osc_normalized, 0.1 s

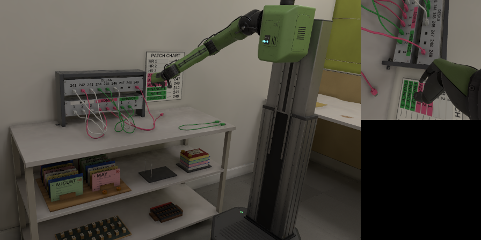R 239 -709 971, -57 -57 -59, 68 -73 5, 17, tips 15 24 124, 15 70 126, 6 43 74, -10 40 66. Base. Camera 1286 894 1352, -58 -76 -30, -80 59 7

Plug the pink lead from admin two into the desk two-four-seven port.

[0.001, -0.004, -0.047, 0.000, 0.000, 0.000, 0.64, 0.000, 0.000, 0.000, 0.000, 0.000, 0.000, 0.000, 0.000, 0.000, 0.000, 0.000, 0.000, 0.000, 0.000, 0.000]
